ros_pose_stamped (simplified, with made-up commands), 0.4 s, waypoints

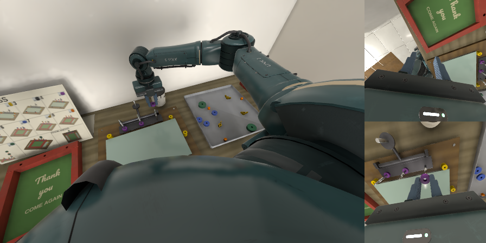R 526 -133 954, 1 0 -100, -15 -99 0, 23. L 317 351 1044, -1 1 -100, 71 -71 -1, 45. Base. Head -31 53. Camera 93 -38 1365, 52 -31 -80, -51 -86 0
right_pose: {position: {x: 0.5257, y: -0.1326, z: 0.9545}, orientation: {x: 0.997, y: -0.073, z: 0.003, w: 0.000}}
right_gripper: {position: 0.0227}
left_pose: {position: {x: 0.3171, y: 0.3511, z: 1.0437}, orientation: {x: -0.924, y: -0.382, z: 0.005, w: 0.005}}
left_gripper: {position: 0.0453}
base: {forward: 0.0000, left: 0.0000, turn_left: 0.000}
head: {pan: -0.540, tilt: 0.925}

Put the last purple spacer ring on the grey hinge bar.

right_pose: {position: {x: 0.5240, y: -0.1303, z: 0.8910}, orientation: {x: 0.997, y: -0.073, z: 0.004, w: 0.028}}
right_gripper: {position: 0.0000}
base: {forward: 0.0000, left: 0.0001, turn_left: 0.000}
